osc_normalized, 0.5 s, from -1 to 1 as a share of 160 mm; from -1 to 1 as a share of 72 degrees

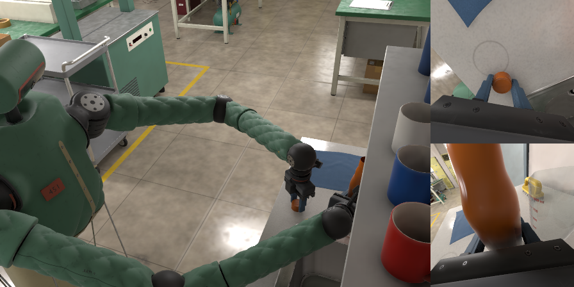R 967 388 91, 23 92 -32, 97 -24 0, 61. L 780 367 18, 0 0 -100, 73 -69 0, 38. Camera 955 -584 1006, -35 72 -60, 92 39 -7

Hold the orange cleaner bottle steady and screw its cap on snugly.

[0.002, -0.005, -0.004, 0.000, 0.000, 0.000, 0.07, 0.014, -0.001, 0.322, -0.002, 0.002, 0.108, 0.99]
